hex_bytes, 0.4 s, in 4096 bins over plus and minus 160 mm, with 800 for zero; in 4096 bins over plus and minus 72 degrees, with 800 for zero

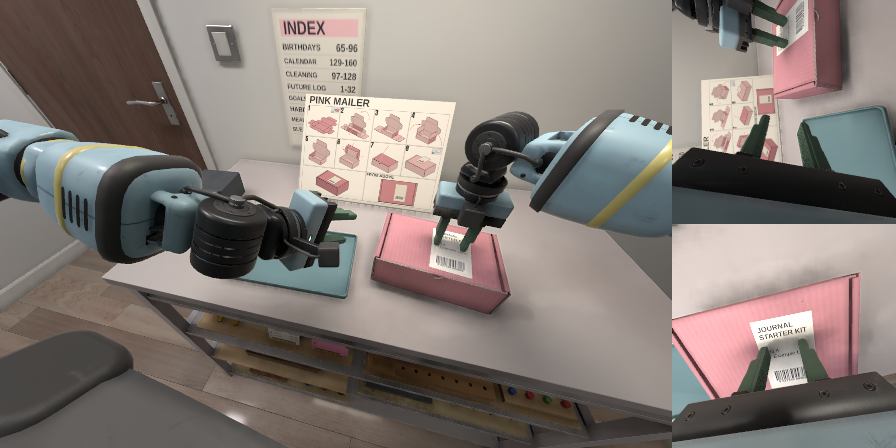R 237 336 317, 1 100 0, 94 -1 -34, 40. L 14 279 299, 63 49 60, -37 87 -32, 40. Base. Camera 425, 0 67 74, 100 0 0

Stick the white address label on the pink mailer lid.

69A800828800800800A2E7F67F87FA800800800A2E800800800
